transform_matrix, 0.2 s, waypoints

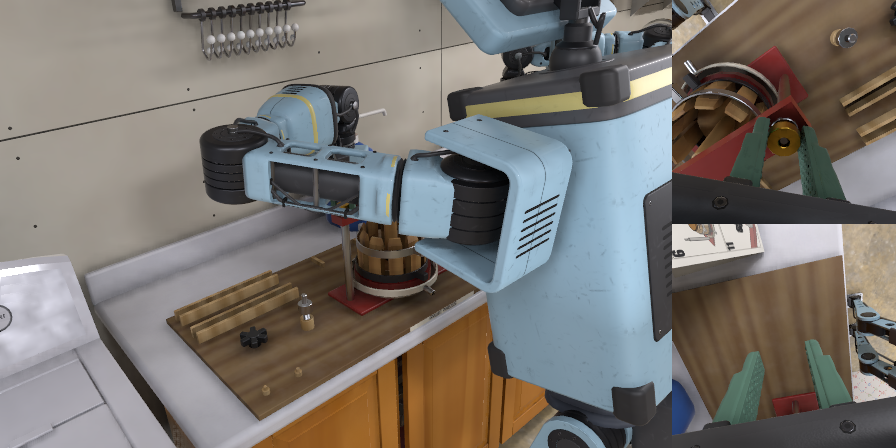R 401 -378 265, -1 1 -100, -100 -2 1, 38. L 425 151 247, 0 -1 -100, 74 68 0, 26. Base. Camera -395 777 679, 73 -54 -42, -62 -78 -8
right matrix: 0.023 -1.000 -0.008 0.401 -1.000 -0.023 0.007 -0.378 -0.008 0.008 -1.000 0.265; gripper: 0.038
left matrix: -0.677 0.736 0.003 0.425 0.736 0.677 -0.009 0.151 -0.008 -0.004 -1.000 0.247; gripper: 0.026
base: 0.000 0.000 0.000

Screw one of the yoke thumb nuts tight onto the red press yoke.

right matrix: 0.020 -1.000 -0.006 0.401 -1.000 -0.020 0.005 -0.378 -0.005 0.006 -1.000 0.265
left matrix: -0.574 0.819 0.002 0.426 0.819 0.574 -0.009 0.150 -0.008 -0.004 -1.000 0.248; gripper: 0.023
base: 0.001 0.000 0.000
